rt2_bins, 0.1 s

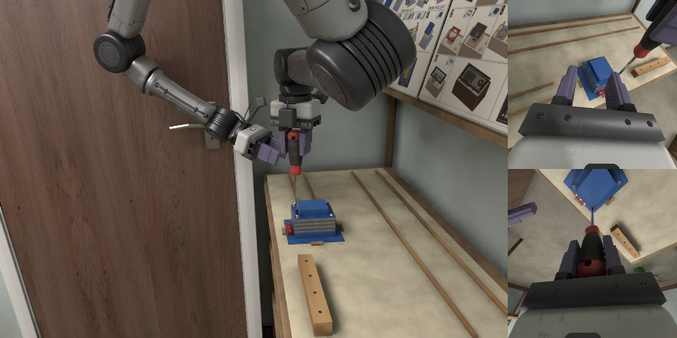R 259 94 236, 0 0 -100, 78 -63 0, 33. L 242 215 186, 75 -55 -36, -59 -81 0, 45. Base. Camera 70 -701 489, 11 93 -34, 99 -14 -5

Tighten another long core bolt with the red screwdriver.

0 128 128 128 128 128 171 255 128 128 128 128 128 128 132 128 128 128
